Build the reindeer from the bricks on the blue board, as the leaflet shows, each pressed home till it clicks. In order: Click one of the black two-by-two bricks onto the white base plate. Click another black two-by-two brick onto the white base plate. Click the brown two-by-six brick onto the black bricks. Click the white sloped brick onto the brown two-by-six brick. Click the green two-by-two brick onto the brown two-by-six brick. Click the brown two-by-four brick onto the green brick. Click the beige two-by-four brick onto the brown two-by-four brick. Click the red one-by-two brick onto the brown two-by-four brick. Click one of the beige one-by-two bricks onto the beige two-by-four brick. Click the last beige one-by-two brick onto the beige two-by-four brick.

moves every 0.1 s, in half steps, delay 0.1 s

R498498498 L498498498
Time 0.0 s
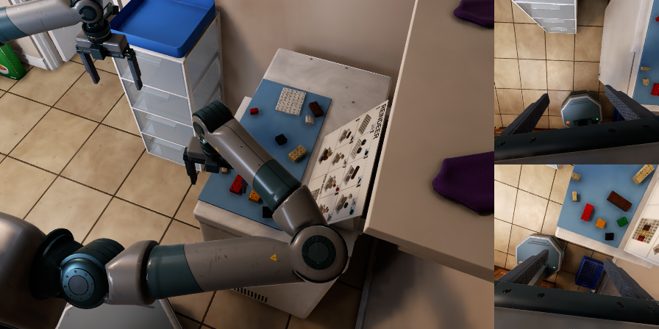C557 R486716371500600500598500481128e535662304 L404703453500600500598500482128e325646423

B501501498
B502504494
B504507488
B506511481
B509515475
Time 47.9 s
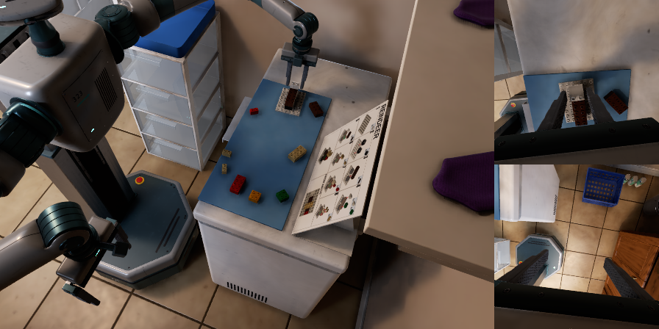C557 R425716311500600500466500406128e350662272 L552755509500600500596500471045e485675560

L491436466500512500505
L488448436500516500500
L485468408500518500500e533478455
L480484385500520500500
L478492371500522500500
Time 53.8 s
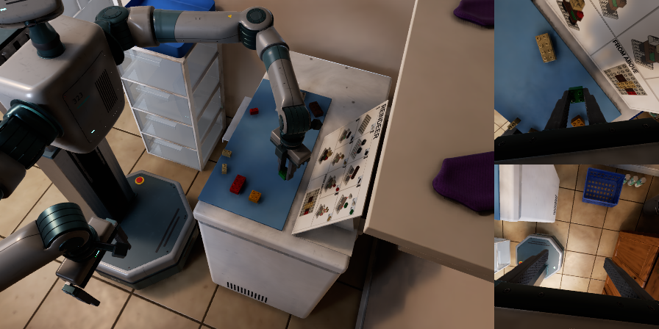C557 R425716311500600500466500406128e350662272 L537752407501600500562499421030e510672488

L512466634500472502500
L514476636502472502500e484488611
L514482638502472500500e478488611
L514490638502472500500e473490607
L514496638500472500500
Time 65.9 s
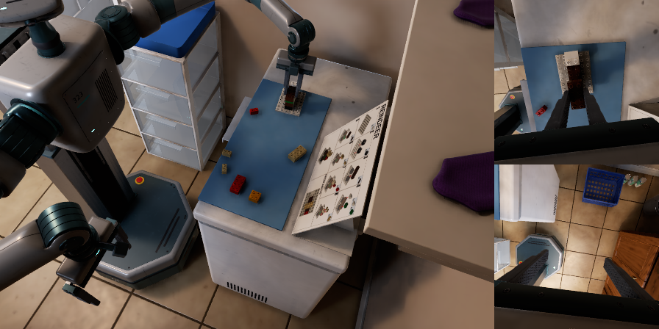C557 R425716311500600500466500406128e350662272 L546750491500600500596500471030e489672554

L498514502
L498518502
hold
hold
L498506502e502494496
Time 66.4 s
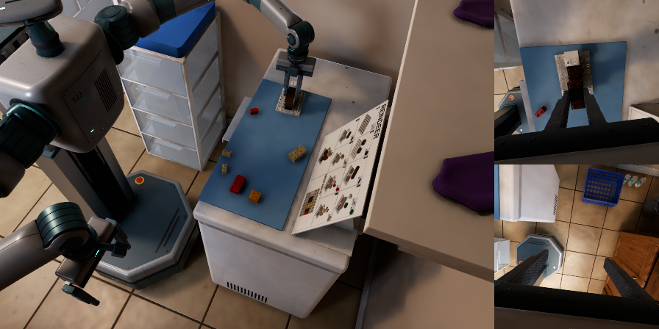C557 R424716311500600500466500406128e350662272 L546751491500600500596500471030e490673553

L498500502500500500515
hold
hold
L498496500
hold
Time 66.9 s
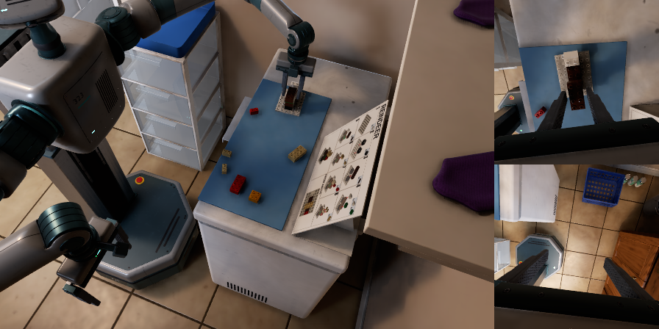C557 R425716311500600500466500406128e350663272 L546751491500600500596500471045e489672553

hold
hold
hold
L498480500
L498460498500502500500
L499440484500508500500
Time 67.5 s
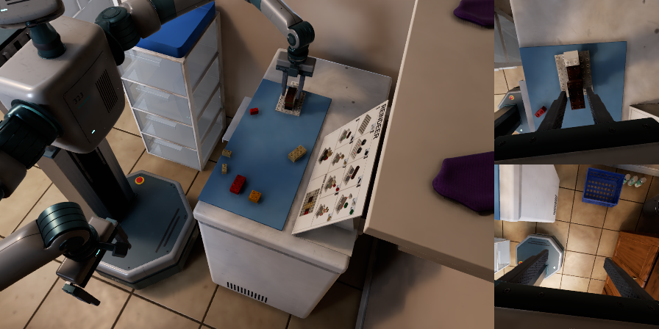C557 R425716311500600500466500406128e350663272 L546750491500600500596500471045e489672553

L501436466500514500505
L502448436500520500500
L503468408500522500500
L504484382500526500500e553486408
L506494370500528500500e555486396
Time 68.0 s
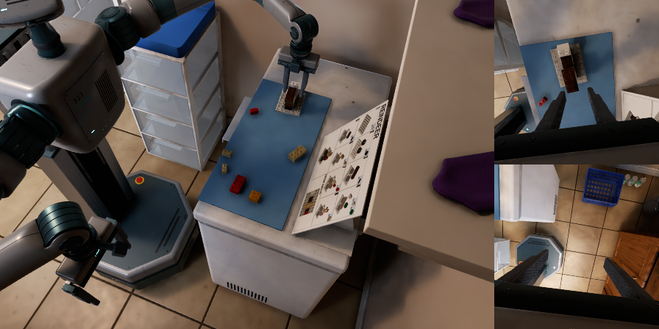C557 R424716311500600500466500406128e350663272 L547739481500600500592500461050e493668547

L508504362500530500500
L506514364500532500500
L506534368498532500500
L504550378498530500500
L505568394498528500500
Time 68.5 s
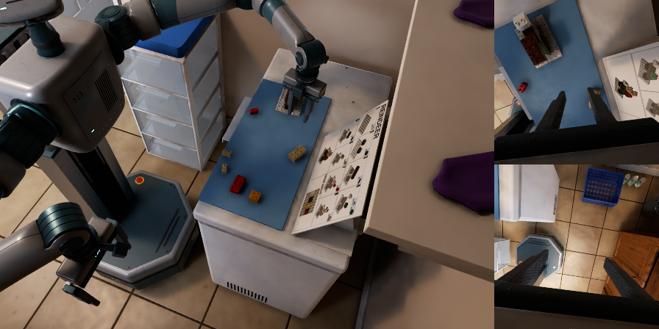C557 R425716311500600500466500406128e350662272 L549741452500600501581501442050e504667524

L503570412498526498500e523538413
L502566440498520498500e514534440
L499554466500516498500e509526458
L500534488
hold
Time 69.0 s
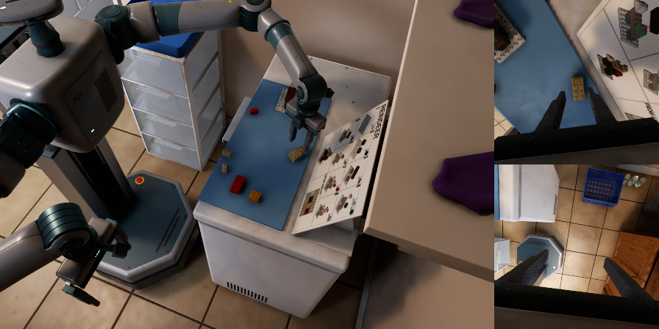C557 R425716311500600500466500406128e350662272 L550755434499600500570501428050e509674508

hold
L498500502
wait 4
L498498504
hold
hold
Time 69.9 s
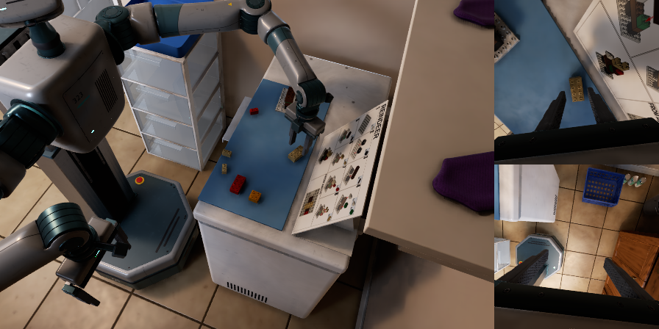C557 R425716311500600500466500406128e350662272 L550758434500600500568500427050e509675507

hold
L500508502
L500520502
L500534502
L500540502
L498538502
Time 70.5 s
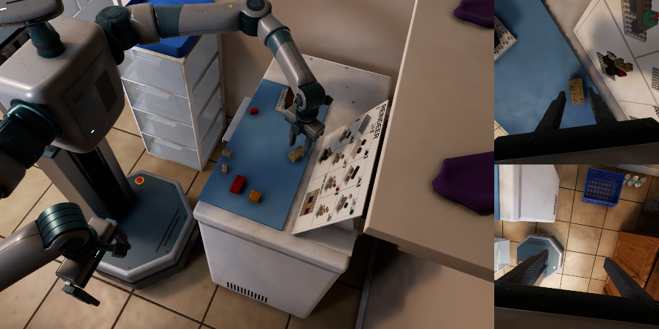C557 R424716311500600500466500406128e350662272 L550762434500600501568501427050e509677507

L498530502
L498518502
hold
hold
L498498502498500500460
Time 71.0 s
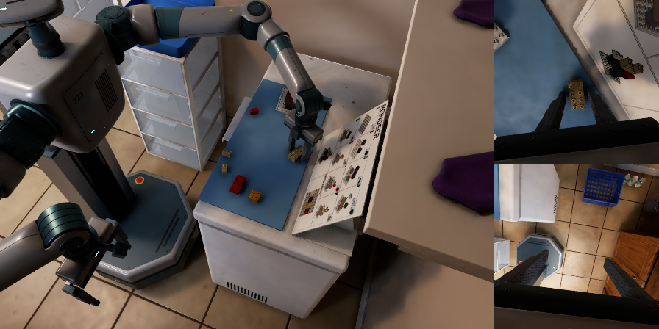C557 R425716311500600500466500406128e350662272 L550767434500600501568500427050e509681506

L498498502498500500460
L498498502498500500464
hold
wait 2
L500482504500502500500
L498464510500506500500
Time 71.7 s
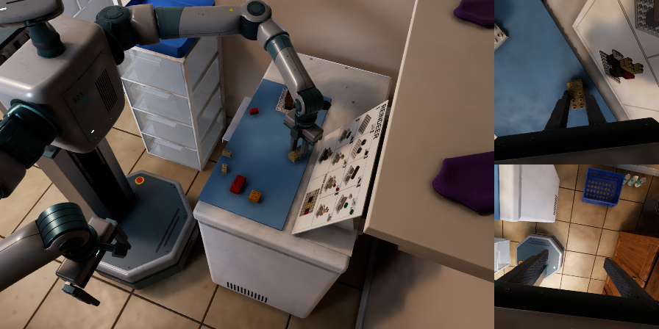C557 R425716311500600500466500406128e350662272 L550767434500600500568500427030e509681507

L499442526500518500500
L495430546500532500500e493462538
L496420572500544500500e486458562
L495416590500552500500e480454575
L495424606500556500500
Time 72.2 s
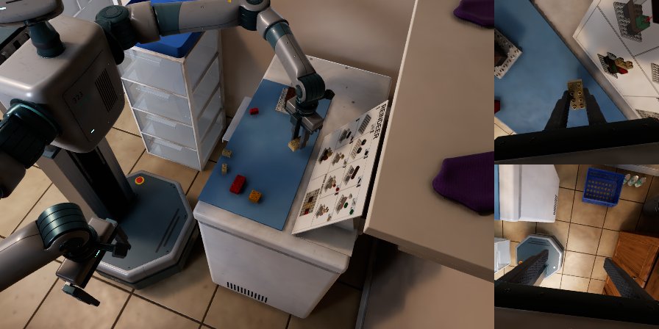C557 R425716311500600500466500406128e350662272 L550755440500600500556500417030e508674514

L494432614502558500500
L494448622502558502500
L494462626502556502500
L494478630500556502500
L492488630500556500500e453502592
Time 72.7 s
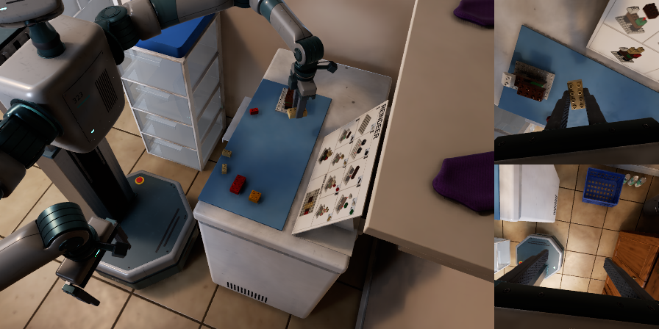C557 R424716311500600500466500406128e350662272 L549742464500600500516500401030e500669535

L494494626500554500500e453504584
L494496618502550500500e454504573
L495498594502540500500e464502553
L496500568502530500500e475502535
L497506538
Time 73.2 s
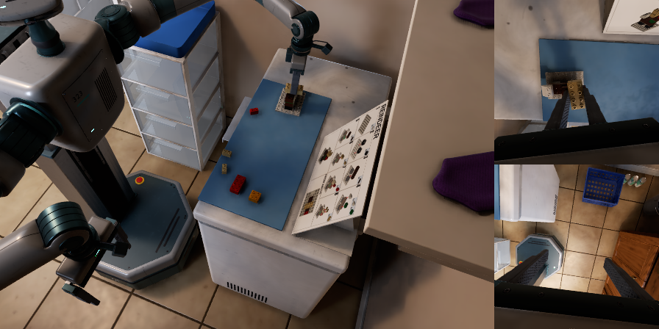C557 R424716311500600500466500406128e350662272 L548741490500600499478500402030e490670553

L497510518
L498510506500502500500
L498508502
L498504500
hold
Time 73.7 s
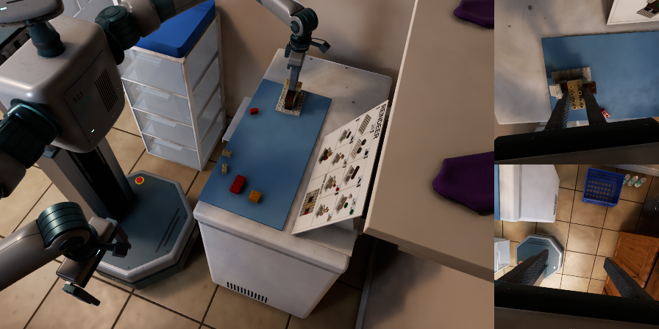C557 R425716311500600500466500406128e350662272 L548743495500600500471500404030e488671556

hold
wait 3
L498498498
hold
hold
hold
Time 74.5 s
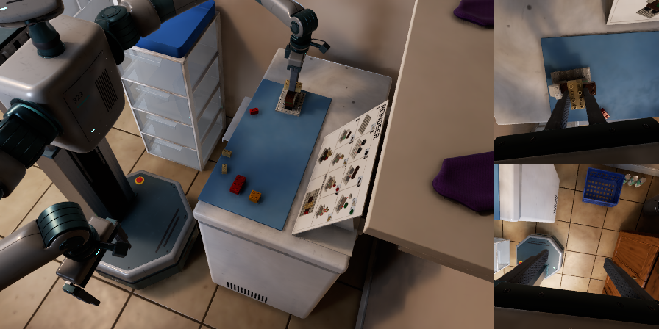C557 R425716311500600500466500406128e350662272 L548743495500600500471500404030e488671555

hold
L498502500
L498506500500502500500
L498508500
L498506500
L498506500
L498506500
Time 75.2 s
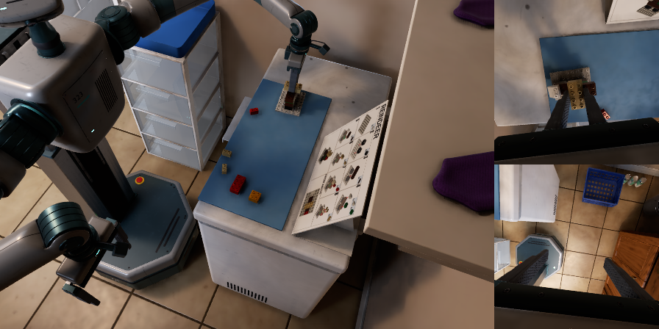C557 R425716311500600500466500406128e350662272 L548744494500600500470500405030e488671555

L498508500
L498510500
L498516500
L498520500
L498522500
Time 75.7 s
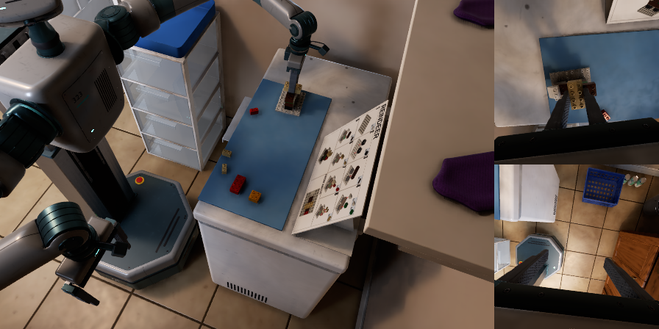C557 R424716311500600500466500406128e350662272 L548745494500600500470500405030e488672555

hold
hold
L498504502
L496488502
L496486502
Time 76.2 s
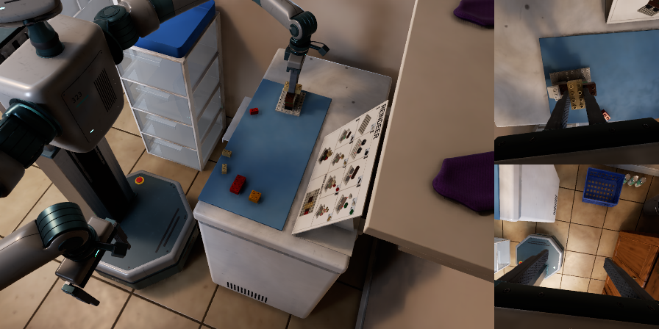C557 R424716311500600500466500406128e350662272 L548745494500600500470500405030e488672555

L496488502500498500500
L496496502
L496502500
L498506500
L500508500
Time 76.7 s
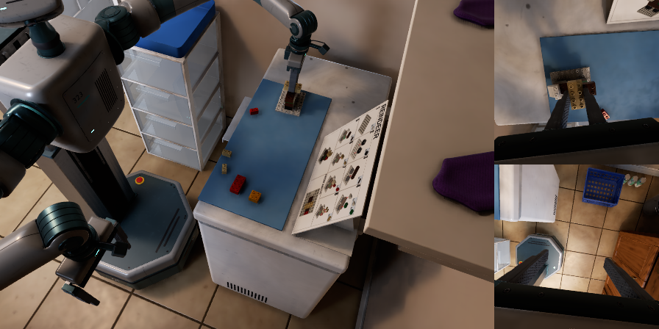C557 R424716311500600500466500406128e350662272 L547744494500600500471500404030e488672555

L500510500
L498512500
L496514502
L498518502
L498520502
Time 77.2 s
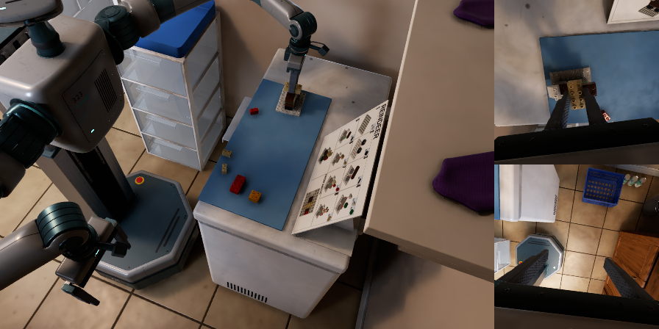C557 R424716311500600500466500406128e350662272 L548745494501600500471500404030e488672555

hold
hold
L496508502
L496502502500500500515
L496500502
hold
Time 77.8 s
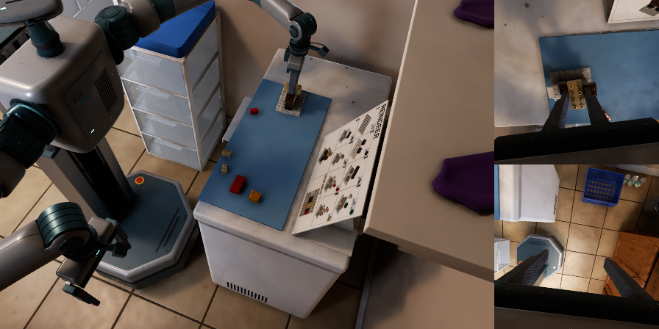C557 R425716311500600500466500406128e350662272 L548746494500600500471500404046e488673555

hold
hold
hold
hold
hold
L498480500
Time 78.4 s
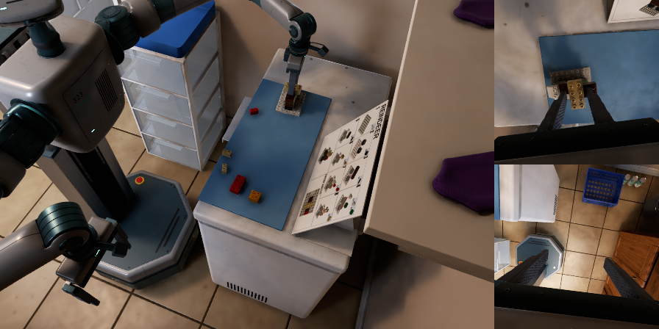C557 R425716311500600500466500406128e350662272 L547746494500600500471500404045e488673556

L494460500500504500500
L484442495500516500500e498476500
L466438491500530500505e492472506
L437448482500544500500
L413468477500554500500
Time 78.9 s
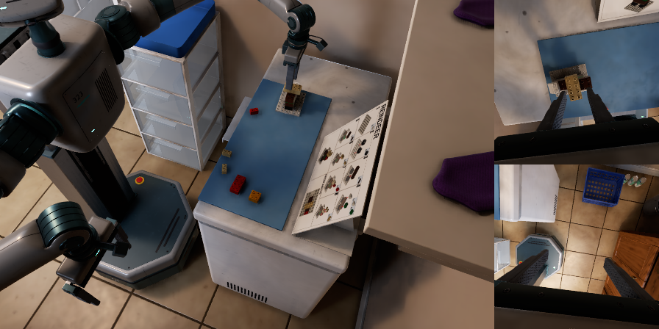C557 R425716311500600500466500406128e350662272 L544737493501600500461500408050e487669556

L393490471500562502500
L383510468500566502500
L387538468500568502500
L397566471500568502500
L417590477500568502500e498532506
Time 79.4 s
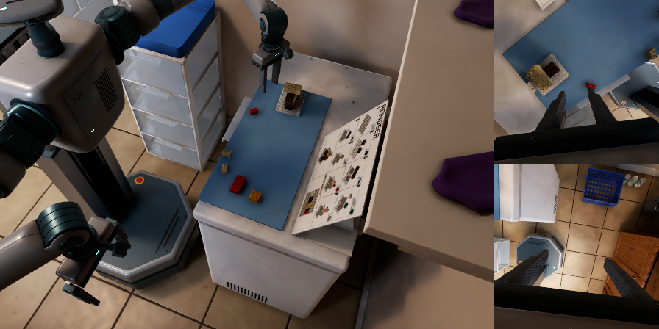C557 R424716311500600500466500406128e350662272 L522738487501600500423501436050e483669562

L435600484500564502500e500532504
L460588491498552502500e502528500
L478566495498538502500
L490536498498522500500
L496518500
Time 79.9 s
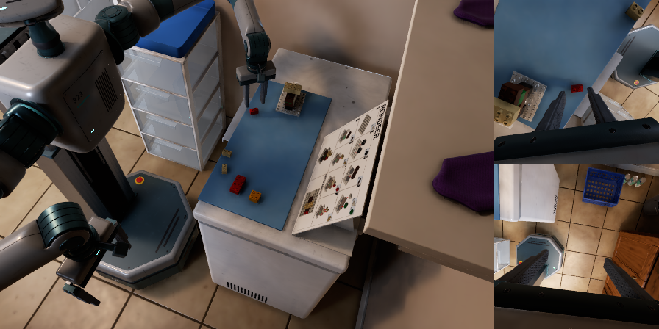C557 R425716311500600500466500406128e350662272 L512756484500600500404500471050e482676563

hold
hold
hold
L498508500
L498520502
L498532502
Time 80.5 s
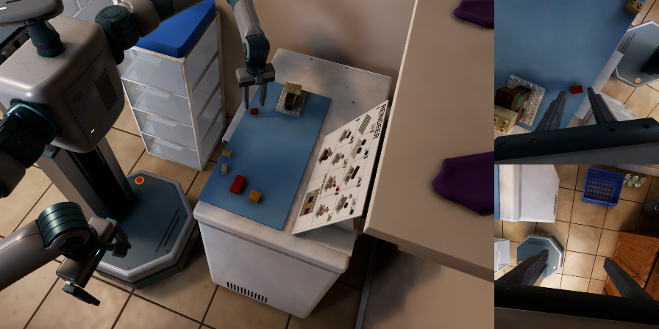C557 R425716311500600500466500406128e350662272 L512758484500600500404500473050e482677563

L500538502
L500536500
L500532500
hold
L498508502
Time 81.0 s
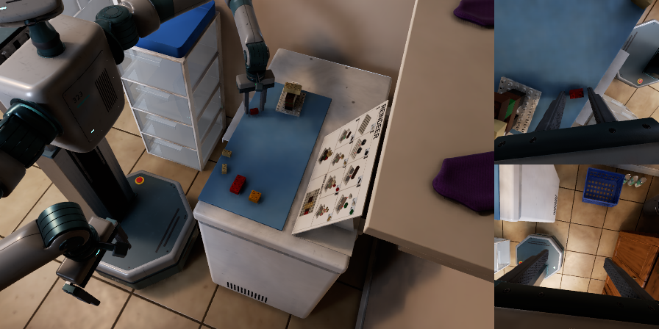C557 R425716311500600500466500406128e350662272 L512766484500600500404500473050e483680562

hold
L496500502500500500460
L498498500500500500460
L498498500500500500460
L498498500500500500490
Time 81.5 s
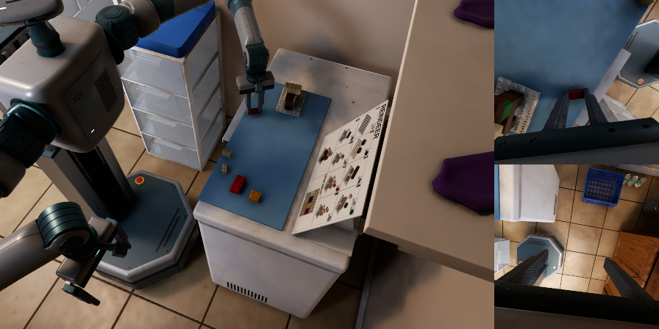C557 R425716311500600500466500406128e350662272 L512767484500600500404500473031e483680562

L498498500500500500490
L498498500500500500490
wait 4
L500482502
L502462502500504500500
L510432502500516500500
Re504498500 L524412501500528500500e502462496
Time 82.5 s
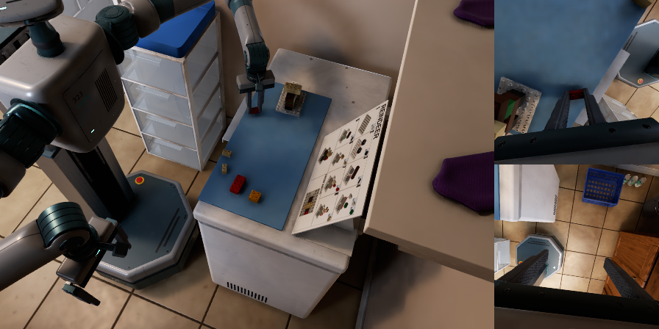C557 R425716311500600500466500406128e350662272 L512764484500600500404500474030e483680562

L544400503500538500500
L566398502500544500500
L584408503500546500500
L598420503502544500500
L604440505502542500500
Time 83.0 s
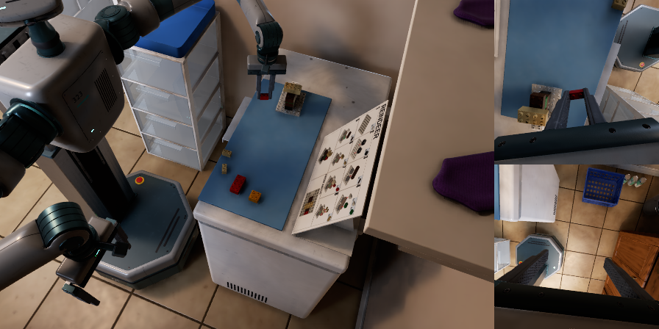C557 R424716311500600500466500406128e350662272 L523745484500600499400500501030e484672560

L602458505500540498500e533480455
L584476503500532498500
L562488502500524496500
L534502503
L514510502
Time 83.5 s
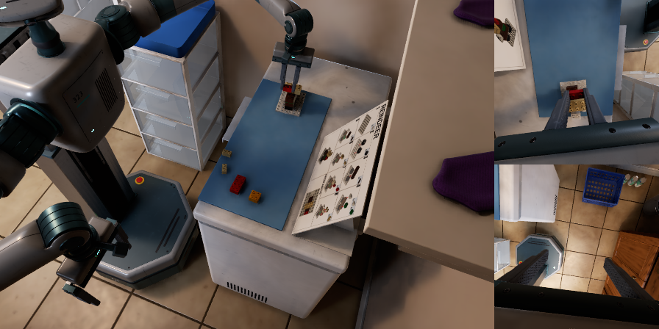C557 R425716311500600500466500406128e350662272 L542736484499600500404499527030e490668552

L504512502
L500510502
hold
hold
hold
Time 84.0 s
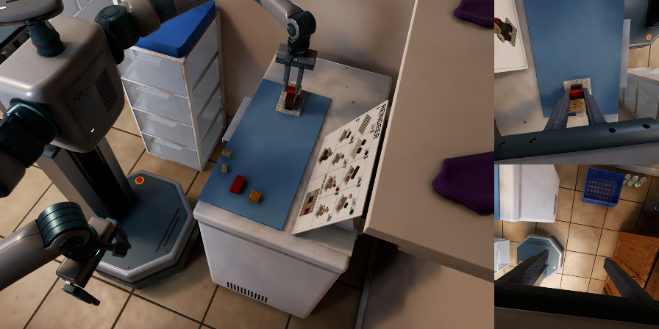C557 R425716311500600500466500406128e350662272 L545738485500600500404500529030e491669551

hold
L498510500
L498520502
L498528502
L498526502
L498520500
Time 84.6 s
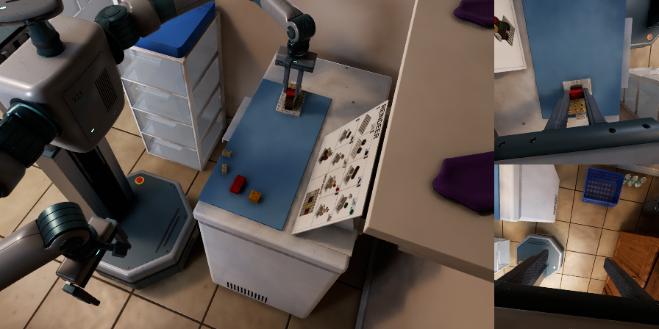C557 R425716311500600500466500406128e350662272 L545741485500600500404500529030e491670551

L498514500
L498510500
L498508500
L498508502
L498508502
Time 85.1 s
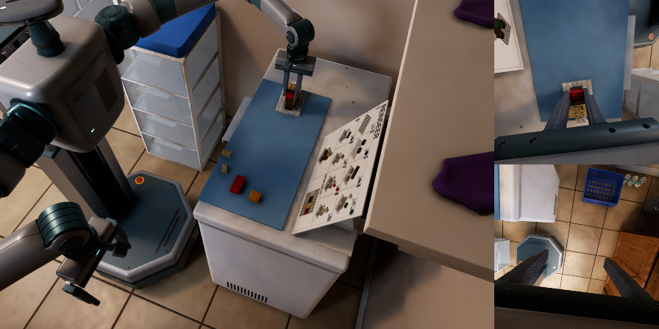C557 R425716311500600500466500406128e350662272 L545745485500600500404500529030e491672551

hold
hold
hold
L498506502
L498508502
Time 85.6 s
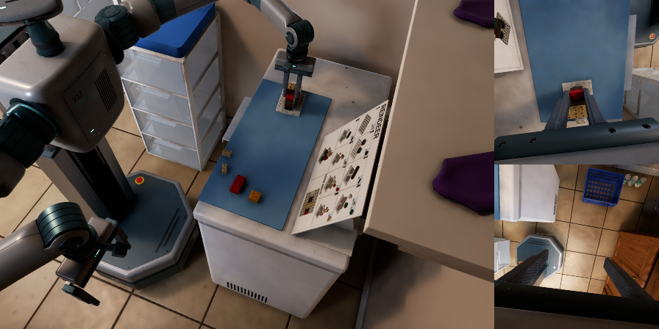C557 R424716311500600500466500406128e350662272 L545746485500600500404501529030e491672551

L498508502
hold
L498506502
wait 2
L498504502
L498500502500500500515
hold
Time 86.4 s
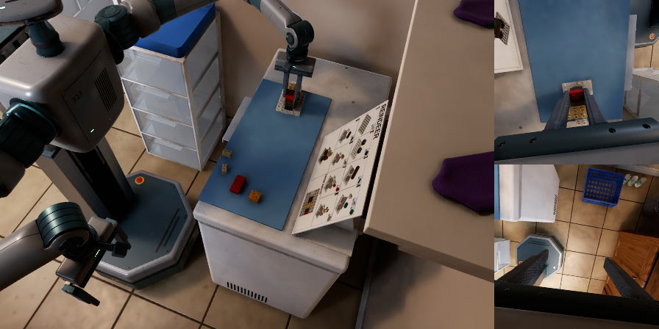C557 R424716311500600500466500406128e350662272 L545746485500600500404500529030e491673551

hold
hold
hold
hold
hold
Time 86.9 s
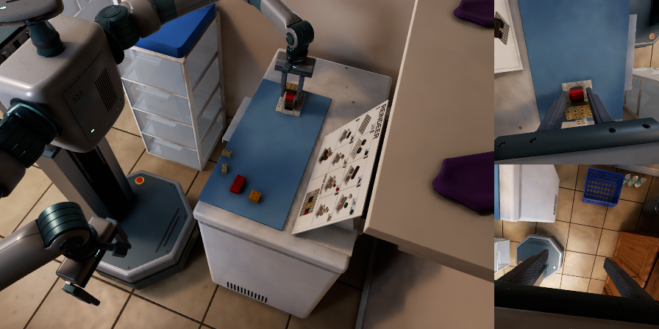C557 R424716311500600500466500406128e350662272 L545746485500600500404500529045e491673551

hold
L498480500500502500500
L498462498500506500500
L494448494500526500500
L488446488500550500505e502476494
L475452477500568500500e506476488
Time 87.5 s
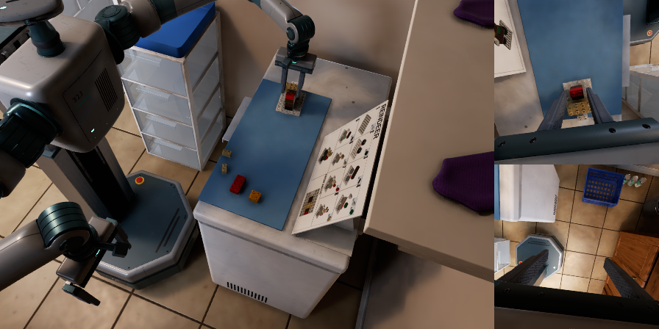C557 R425716311500600500466500406128e350662272 L544740484500600500407500537045e491671551

L469462467500578500500
L461476459500580500500
L459486455500582500500
L456494453500580500500
L456498453500580502500e515498476
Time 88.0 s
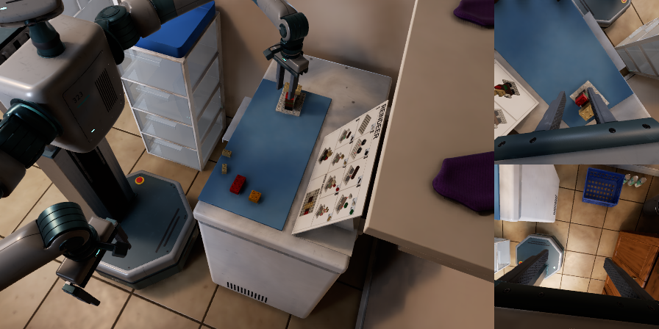C557 R425716311500600500466500406128e350662272 L537734476501600500443500582050e492668549

L454498453500580502500e515492474
L454498451500582500500
L454498451500582500500
L456498453500580500500
L456498453500580500500
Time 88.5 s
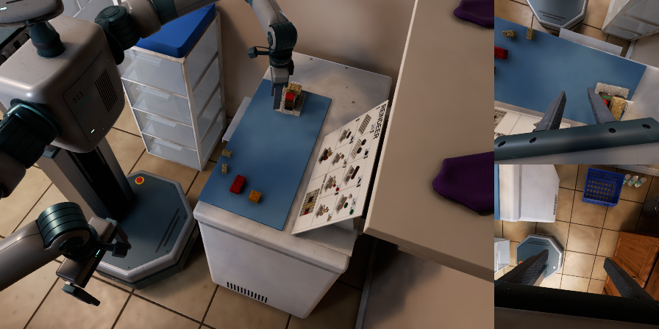C557 R425716311500600500466500406128e350662272 L528734466500600500500500600050e495667545

L456498453498580500500
L454500453498582502500e517500467
L454500453500582502500e517496467
L456500453500580500500
L456500453500580500500
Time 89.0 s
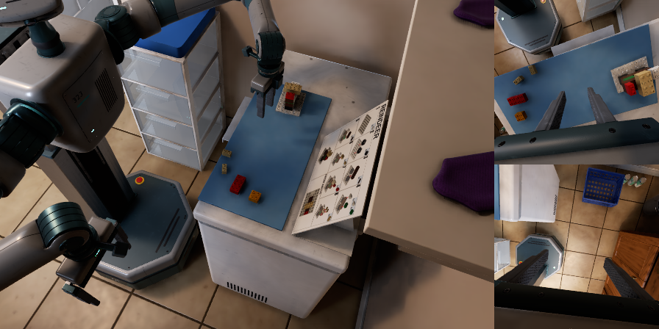C557 R425716311500600500466500406128e350662272 L519734455500600500558500582050e498667539

L456502453500580500500
L454504453500582502500
L456508453500582502500e519504455
L457510455498580502500e517504455
L463512463498568500500e513508466
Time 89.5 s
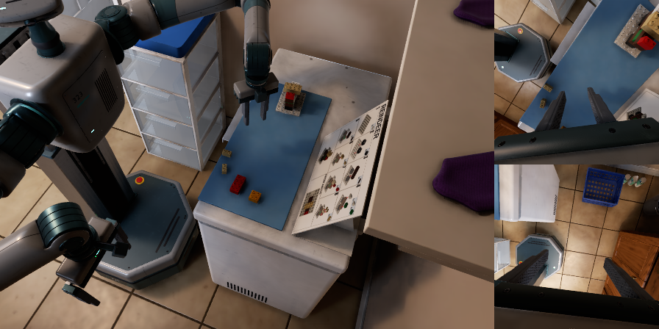C557 R425716311500600500466500406128e350662272 L510735445500600501594500534050e502668530

L471510471498552500500e513534472
L482506485500532500500e511564482
Re506500500 Le508562488
hold
hold
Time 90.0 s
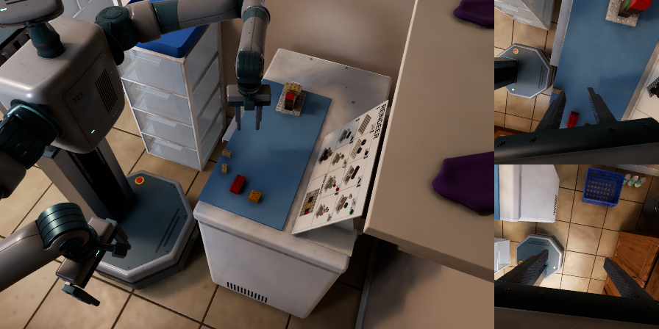C557 R425716311500600500466500406128e350663272 L505737440500600500600500504050e505675525

hold
hold
hold
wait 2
L494504500500492500484
L488512498500480500500
